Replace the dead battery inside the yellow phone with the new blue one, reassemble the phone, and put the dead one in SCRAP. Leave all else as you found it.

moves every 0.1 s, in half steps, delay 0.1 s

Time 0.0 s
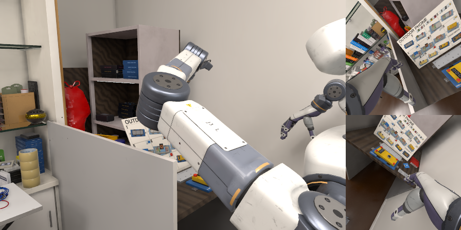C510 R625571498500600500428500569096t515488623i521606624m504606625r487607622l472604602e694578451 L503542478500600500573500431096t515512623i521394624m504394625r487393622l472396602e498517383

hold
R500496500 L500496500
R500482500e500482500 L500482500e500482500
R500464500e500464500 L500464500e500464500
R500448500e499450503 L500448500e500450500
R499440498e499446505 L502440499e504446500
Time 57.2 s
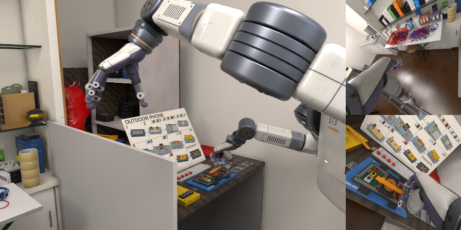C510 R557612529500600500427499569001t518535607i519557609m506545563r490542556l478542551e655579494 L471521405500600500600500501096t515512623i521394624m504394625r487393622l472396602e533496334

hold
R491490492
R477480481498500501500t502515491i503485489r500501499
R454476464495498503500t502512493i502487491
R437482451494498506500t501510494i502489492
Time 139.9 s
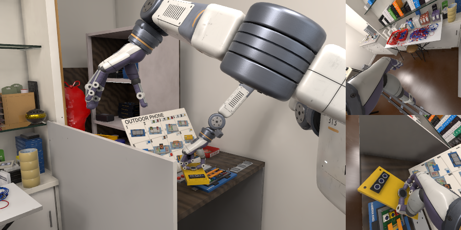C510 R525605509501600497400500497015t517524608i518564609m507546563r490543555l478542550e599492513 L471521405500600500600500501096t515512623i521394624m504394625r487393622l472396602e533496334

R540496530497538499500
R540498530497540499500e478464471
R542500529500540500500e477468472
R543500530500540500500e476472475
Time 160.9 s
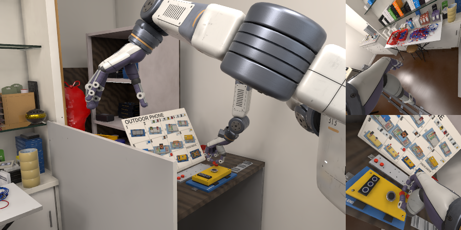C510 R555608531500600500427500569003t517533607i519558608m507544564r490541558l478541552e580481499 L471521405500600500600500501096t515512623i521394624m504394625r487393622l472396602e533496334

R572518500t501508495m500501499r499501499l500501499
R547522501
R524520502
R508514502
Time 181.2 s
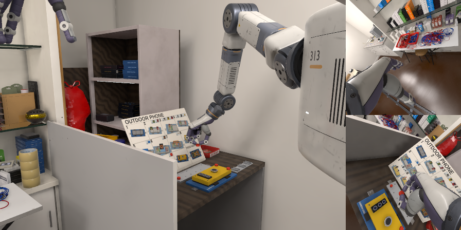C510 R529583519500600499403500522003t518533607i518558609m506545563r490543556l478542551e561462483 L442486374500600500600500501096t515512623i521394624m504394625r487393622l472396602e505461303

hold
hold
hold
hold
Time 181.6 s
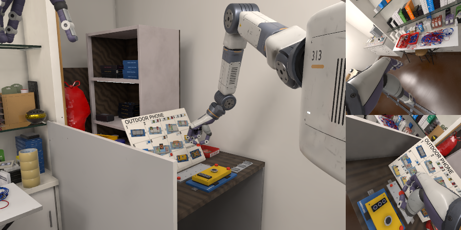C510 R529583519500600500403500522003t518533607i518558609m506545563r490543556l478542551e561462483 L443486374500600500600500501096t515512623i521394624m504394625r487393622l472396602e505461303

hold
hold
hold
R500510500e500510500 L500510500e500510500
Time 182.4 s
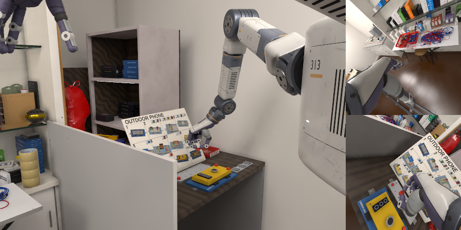C510 R529590519500600499403500522003t518533607i518558609m506545563r490543556l478542551e561469483 L443493374500600500600500501096t515512623i521394624m504394625r487393622l472396602e504468303

R500550500e501550502 L500550500e499548498
R500546500e500546500 L500544500e500546500
R500544500e499544498 L500544500e501546502
R500540500e498540497 L500540500e502544503
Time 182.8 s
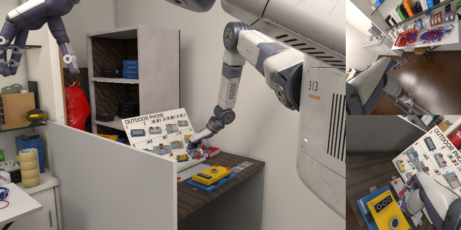C510 R529600519500600499403500522003t518533607i518558609m506545563r490543556l478542551e561478484 L443503374500600500600500501096t515512623i521394624m504394625r487393622l472396602e504477303

R500524500e496528493 L500526500e503534505
hold
R500500500
hold
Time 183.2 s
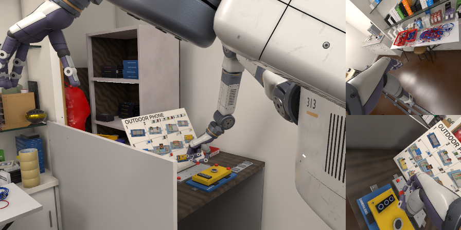C510 R529602519500600500403500522003t518533607i518558609m506545563r490543556l478542551e561481483 L443506374500600500600500501096t515512623i521394624m504394625r487393622l472396602e505481303

hold
hold
R497502495500514500500
R494504490500528500500
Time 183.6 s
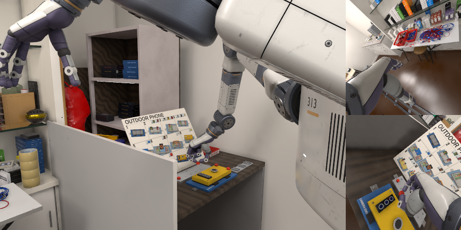C510 R529603519500600500403500524003t518533607i518558609m506545563r490543556l478542551e561481483 L443506374500600500600500501096t515512623i521394624m504394625r487393622l472396602e505481303

R492504486500538500500
R494508485500540500500
R493510483500540500500
R494516485500540500500
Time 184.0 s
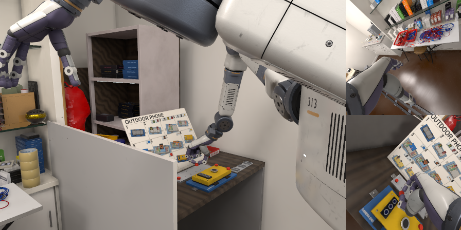C510 R528604516499600500412499548003t518533607i518558609m506545563r490543556l478542551e563480482 L443506374500600500600500501096t515512623i521394624m504394625r487393622l472396602e504481303

R492524486502538499500t500508495i502491495
R493532488501536497500
R495536491499526498500
R497534495500516500500
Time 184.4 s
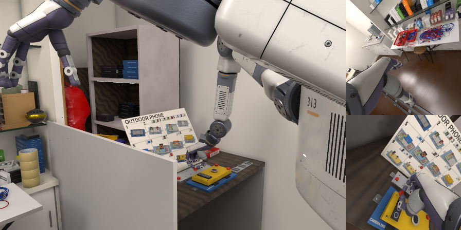C510 R527609513500600500425500566003t518533607i519558609m506545563r490543556l478542551e554482481 L443506374500600500600500501096t515512623i521394624m504394625r487393622l472396602e505481303

R500524500
hold
R500504500
hold
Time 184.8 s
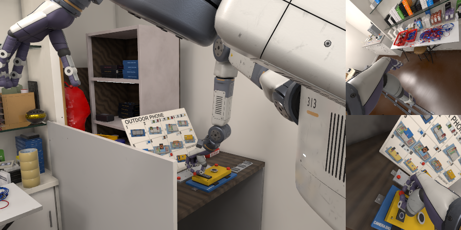C510 R527612514500600500427500568003t517533607i519558609m506545563r490543556l478542551e553485482 L443506374500600500600500501096t515512623i521394624m504394625r487393622l472396602e505481303

hold
hold
hold
R502500503
R501502506
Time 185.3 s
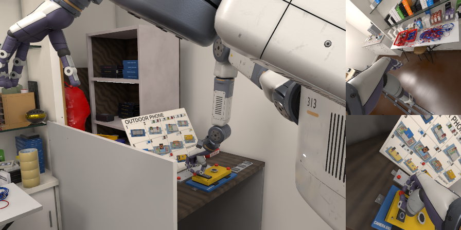C510 R527613514500600500427500568003t517533607i519558609m506545563r490543556l478542551e553485482 L443506374500600500600500501096t515512623i521394624m504394625r487393622l472396602e504481303

R501502506
R499504503
R500506500
R500510500
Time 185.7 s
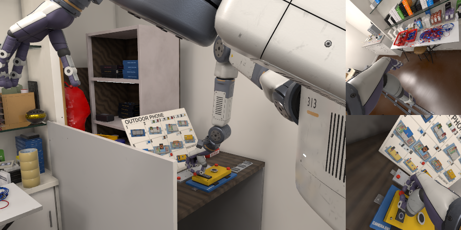C510 R527613514500600500427500568003t517533607i519558609m506545563r490543556l478542551e553486483 L443506374500600500600500501096t515512623i521394624m504394625r487393622l472396602e504481303

hold
hold
hold
R500502500t500504498i500495498
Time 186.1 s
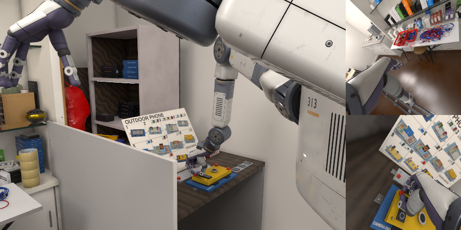C510 R527614514500600500427500568003t517533607i519558609m506545563r490543556l478542551e553487483 L443506374500600500600500501096t515512623i521394624m504394625r487393622l472396602e504481303

Rt501500500i500499500
R499498498t500498500i500502500
R499492498t500497500i500503500
R499492498
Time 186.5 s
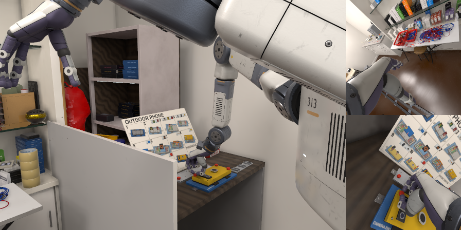C510 R527614514500600500427500568005t518532607i519559609m506545563r490543556l478542551e553486483 L443506374500600500600500501096t515512623i521394624m504394625r487393622l472396602e504481303

Rt500501500i500503500m500499503r500499502l500499502
Rm500499506r501497504l500499503
Ri499501499r500498506l501498506
Rm500500506r500499503l500499504
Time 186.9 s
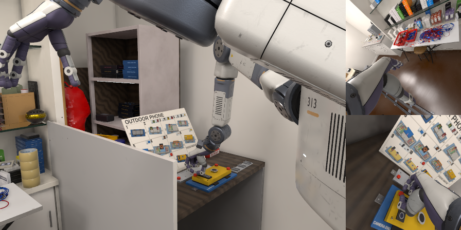C510 R527613514500600500427500568006t518532607i519562608m506544568r490540560l478541554e553486483 L443506374500600500600500501096t515512623i521394624m504394625r487393622l472396602e504481303

Rt500505500i500494500m500500507r500500506l501498506
R500502500i501495500
Ri501495500
R500502500i501494500l500500501
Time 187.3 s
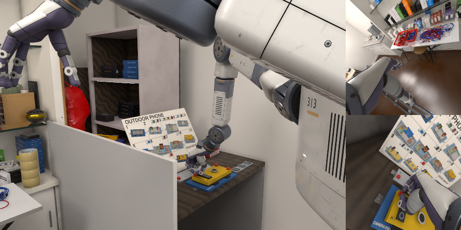C510 R527613514500600500427500568000t518537607i519557608m506544574r490540566l479539560e553486483 L443506374500600500600500501096t515512623i521394624m504394625r487393622l472396602e504481303

R500506500i500495500
R500512500t500496499i500497499
R500524500t501503497i501495497m500500499r500500499l500500499
R502538499t501511494i502490494m500500497r500500497l500500498
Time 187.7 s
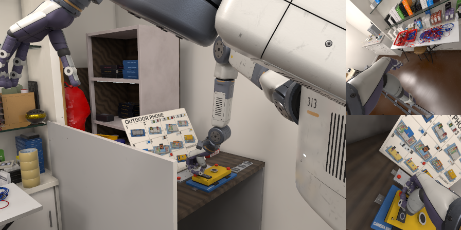C510 R526614514499600501427499568000t518537605i520551606m507544574r490540566l479539560e553487483 L443506374500600500600500501096t515512623i521394624m504394625r487393622l472396602e504481303

R502542499t502518491i503486491l501500497
Rm500500497r500500497
R504528500m500500497r500500497l501501497
R504512500m500500497r500500497
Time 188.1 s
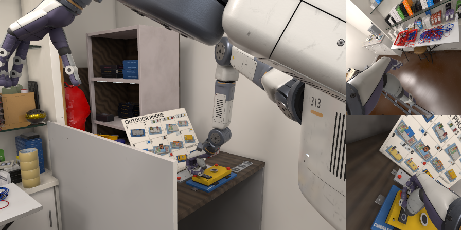C510 R526615514499600501427498568000t517539603i520550604m507544571r490540562l479539556e553489484 L444505373500600501600500501096t515512623i521394624m504394625r487393622l472396602e504481303

R504504500i503486493m500500497r500500497l500500498
Rm500500497r500500497l500500498
R504506500499502498500m500500497l500500498
Rt503517490i503485490m500500497r500501497l500501498
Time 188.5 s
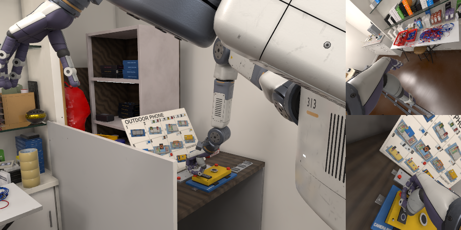C510 R526614514499600500427499568000t517539604i520550606m507544567r490540559l479540554e553487483 L443506374500600500600500501096t515512623i521394624m504394625r487393622l472396602e504481303

Rm500500497l500501498
R504506500i503485490
R503502501t502510494i502492494m500500501r500500502l500500501
R503496501t501498499i499505499m500500506r500499504l500499503
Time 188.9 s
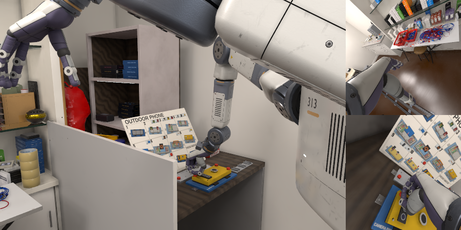C510 R526614514500600500427500569000t517540605i520550606m507544564r491541557l479540552e553487483 L443506374500600500600500501096t515512623i521394624m504394625r487393622l472396602e505481303

R503494501t500490502i498515502m500499508r500499508l500499507
Rt500488502i498515502m500500505
R500500500
R500504500m499500503
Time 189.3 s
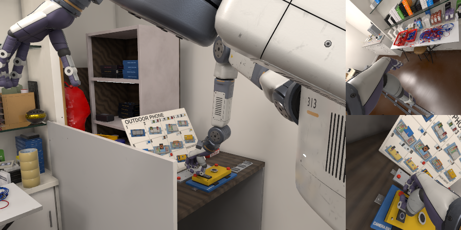C510 R527614514500600500427500569010t517529606i518564608m507544571r491540565l478539559e553486483 L443506374500600500600500501096t515512623i521394624m504394625r487393622l472396602e505481303

R500510500t500499500r499500501l501500501
R500512500
Rr500500501
hold
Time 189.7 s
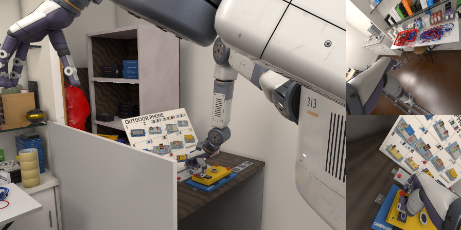C510 R527615514500600500428500569011t517528606i518566608m506543574r490540566l479539559e553488483 L443506374500600500600500501096t515512623i521394624m504394625r487393622l472396602e505481303

R500500500
hold
hold
Rt500505500i500495500
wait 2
Rt500498500i501495500
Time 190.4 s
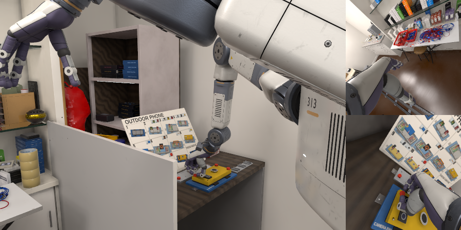C510 R527615514500600500428500569006t517532606i518562608m506543574r490540566l479539560e553488483 L443506374500600500600500501096t515512623i521394624m504394625r487393622l472396602e504481303

Ri501495500
Ri500495500
Ri500499500
Rt500503499i500498498m500500499r500500499l500500499
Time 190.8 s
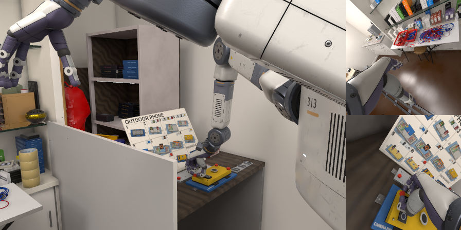C510 R526615514500600500428500569006t517529607i518558608m506543574r490540566l479539560e553488483 L443506374500600500600500501096t515512623i521394624m504394625r487393622l472396602e504481303

Rt501507497i501495496m500500497r500500497l500500497
Rt501508497i501493496
R500498500m500500497r500500497
R500494500t501506497i502492496m500500497r500500497l501500498
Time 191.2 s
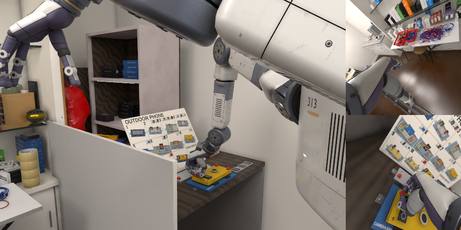C510 R527615514500600500427500569003t518533606i518558608m506543571r490540563l479539557e553488483 L443506374500600500600500501096t515512623i521394624m504394625r487393622l472396602e504481303

R498492501i502491496m500500497l501501498
Rt500507497m500500497r500500497l501501498
Rm500500497r500500497l500500498
hold
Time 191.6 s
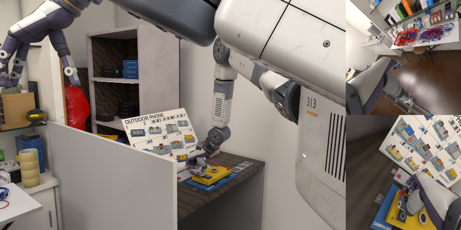C510 R527614514500600500428500569003t518533607i519557609m506543567r491540560l479540554e553487483 L443506374500600500600500501096t515512623i521394624m504394625r487393622l472396602e505481303

Rm500500497r500501497l500500498
hold
hold
R500500500t500504498i500495497r499500500
Rt500500499i500499500m500500501r500499501l500500501
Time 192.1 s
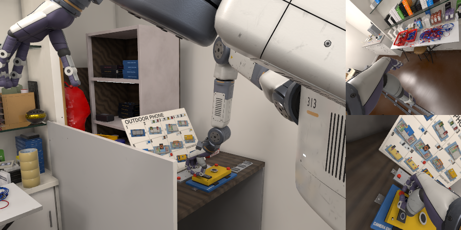C510 R527614514500600500428500569003t518533607i519557609m506543564r491541557l479540552e553487483 L443506374500600500600500501096t515512623i521394624m504394625r487393622l472396602e505481303

R500498500t500498500i500502500
R498492501t500495501i500505500
R494478501t499492500i499511500m500500503r500500502l500500502e494480490
R487466505t500492499i499508499m500500505l501498503e494472485
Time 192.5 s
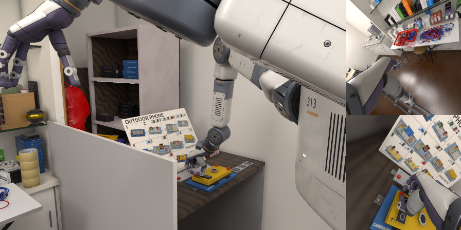C510 R526613515500600500427500569009t518528608i519562609m506543566r491540559l479540554e553486483 L443506375500600500600500501096t515512623i521394624m504394625r487393622l472396602e504481303

R465464516t500498499m500500506r499501505e491476484
R442476527t500502499i499501499m500500506r500500504l501499503e488492491
R427508533l500500502e480522502
R430538534r500500502e475550512
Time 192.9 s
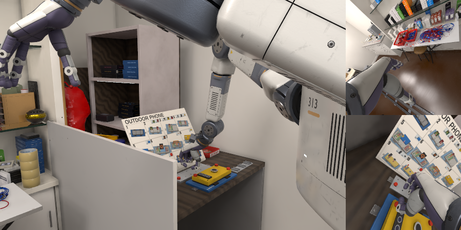C510 R517608519500600500427500569013t517527607i517567608m506543573r491540563l479538557e550484481 L443506374500600500600500501096t515512623i521394624m504394625r487393622l472396602e504481303

R450558525r500500502l500500501e475564517
R470556515l500500502e481558515
R489546504r500500502e488546511
R497532502e495532507
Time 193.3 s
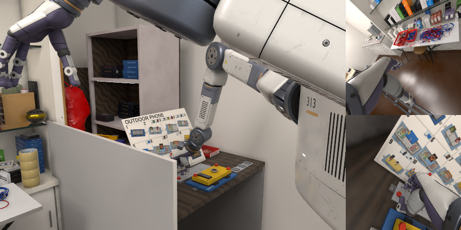C510 R510619522501600500428501569013t517527606i517567608m506543574r491540565l479538559e547495484 L443506374500600500600500501096t515512623i521394624m504394625r487393622l472396602e504481303

R500518500e498518504
R500510500e499510503
Re498504501
R500502500
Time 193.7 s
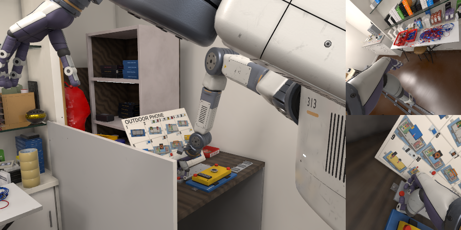C510 R509621522500600500428500569013t517527606i517567608m506543574r491540566l479538559e546497484 L443506374500600500600500501096t515512623i521394624m504394625r487393622l472396602e504481303

hold
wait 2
R499500498t500505500i500495500
R499500498500498500500
Ri501495500
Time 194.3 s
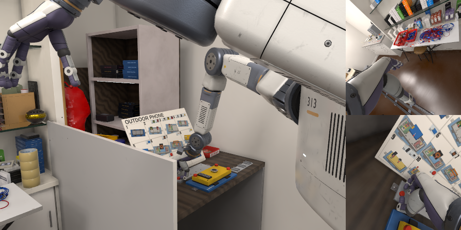C510 R509621522500600500427500569008t517531606i518564608m506543574r491540566l479538559e546497484 L443506374500600500600500501096t515512623i521394624m504394625r487393622l472396602e504481303

Ri501495500
Ri501495500
Rt500497500i500495500
Rt500496500i500497500
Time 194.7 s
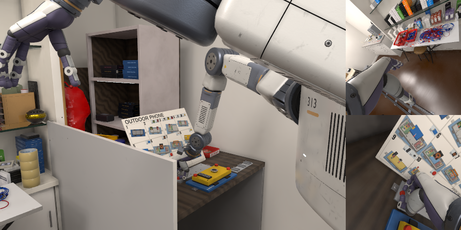C510 R509621522500600500427500568004t517532606i518559608m506543574r491540566l479538559e546497484 L443506374500600500600500501096t515512623i521394624m504394625r487393622l472396602e504481303

Rt500502499i500498499r500500499l500501500
Rt501505499i501497498m500501498r500500498l500501498
Rt501506498i501496497m500500497r500500497l501500497
R501490497i501496498m500500497r500500497l501500497
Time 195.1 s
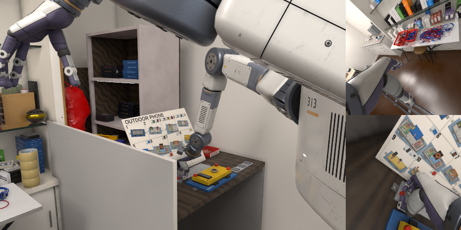C510 R509621522500600500427500568004t518532606i519558608m506544572r491540564l479539558e546497484 L443506374500600500600500501096t515512623i521394624m504394625r487393622l472396602e504481303

R504478495t500504498m500500497r500500497
R516458488t500504498i501495498m500500497l500501498
R532444479t500505498i501494497m500500497r499501498
R556440465t500506497i501492496m500500497r499501498l500501498
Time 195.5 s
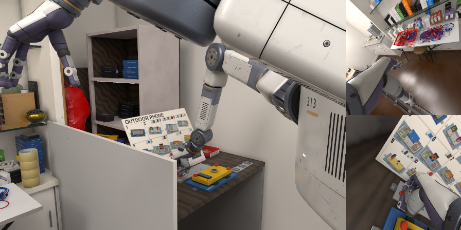C510 R512615520500600500427500568003t518533607i519558608m506543568r490540561l479540555e548490482 L443506374500600500600500501096t515512623i521394624m504394625r487393622l472396602e504481303

R577450453
R590468443t500508496i501491496m500501497r500501497l500501498
R593486441
R585502446
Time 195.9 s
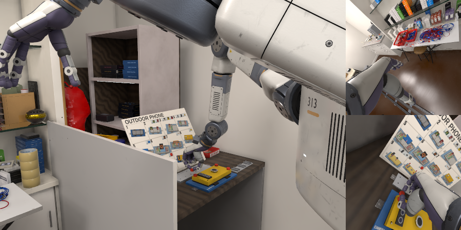C510 R528607510500600500427500568004t518533607i518558609m506544565r490541558l478541553e551480479 L443506374500600500600500501096t515512623i521394624m504394625r487393622l472396602e504481303

R571514454i502491495m500501498r500501498l500501498
R546522468
R528524481
R512520493r500501499
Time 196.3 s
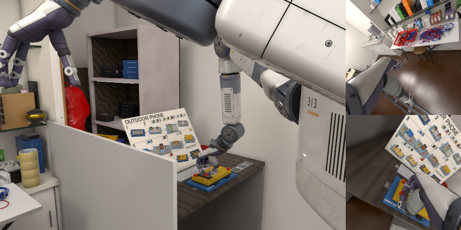C510 R538611503500600500427500568004t517533607i519558609m506545563r490542557l478542551e553482481 L443506374500600500600500501096t515512623i521394624m504394625r487393622l472396602e504481303

hold
R500504500
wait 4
R498502501
R498504501
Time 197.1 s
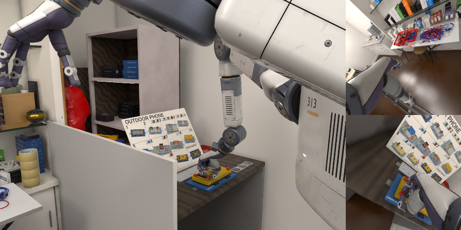C510 R538612503500600500427500568004t517533607i519558609m506545563r490543556l478542551e553484482 L443506374500600500600500501096t515512623i521394624m504394625r487393622l472396602e504481303

R498506501
R498506501
R498508501
R500508500
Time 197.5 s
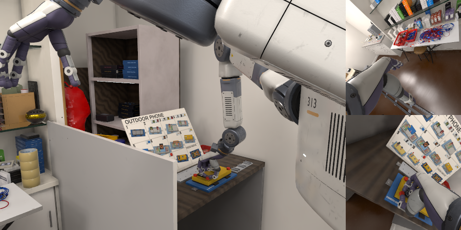C510 R538613503500600500427500568004t517533607i519558609m506545563r490543556l478542551e553485482 L443506374500600500600500501096t515512623i521394624m504394625r487393622l472396602e504481303

R500506500
hold
hold
hold
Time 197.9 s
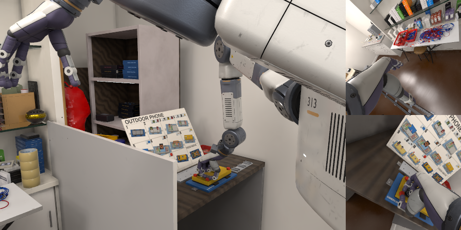C510 R538614503500600500427500568004t517533607i519558609m506545563r490543556l478542551e554486483 L443506374500600500600500501096t515512623i521394624m504394625r487393622l472396602e504481303

R501502502t500504498i500496498
Rt500500499i500499500
R500498500t500498500i500502500
R502492499t500497500i500503500
hold
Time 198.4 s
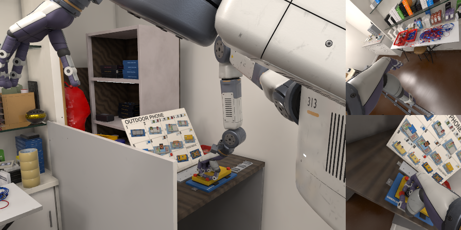C510 R538614503500600500427500568005t518532607i519559608m506545563r490543556l478542551e554485482 L443506374500600500600500501096t515512623i521394624m504394625r487393622l472396602e504481303

Rt500501500i500503500m500499505r500499502l501498502
R499498498m500500506r500498506l500499503
Ri500501499m500500506r500499505l501498505
Rt500501499m500500506r500499503l500499503
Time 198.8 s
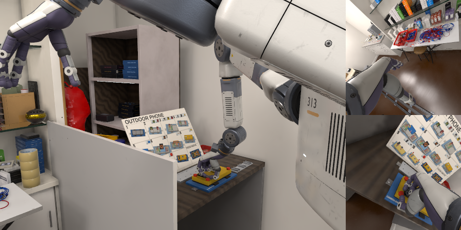C510 R538613503500600500427500568007t518531607i519562608m506545568r490541560l478541553e553484482 L443506374500600500600500501096t515512623i521394624m504394625r487393622l472396602e504481303

Rt500505499i500494499m500499506r500499505l501499505
R500502500i500495500
Rt500504500i500495500
R500504500t500502500i501495500
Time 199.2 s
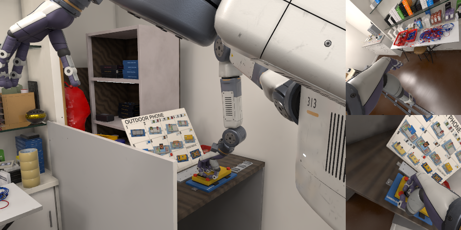C510 R538613503500600500427500568000t518536606i518558608m506544574r490540565l479539559e554485482 L443506374500600500600500501096t515512623i521394624m504394625r487393622l472396602e504481303

R500506500i501495500
R500512500t500496500i501495500
R500522500t500500499i500498499
R502538499t501508496i501493496m500500498r500501498l500500499
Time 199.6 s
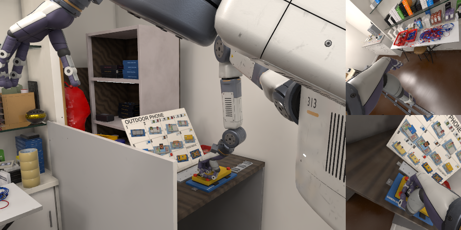C510 R538614503500600500427500568000t518536606i520552607m506544574r490540566l479539559e554486483 L443506374500600500600500501096t515512623i521394624m504394625r487393622l472396602e504481303

R503542498t502516492i502488492m500500497r500500497l500500497
Rt503518492i503485492
R505526497t503514495i502487495m500500497r500500497
R505510497m500500497r500500497l501501498
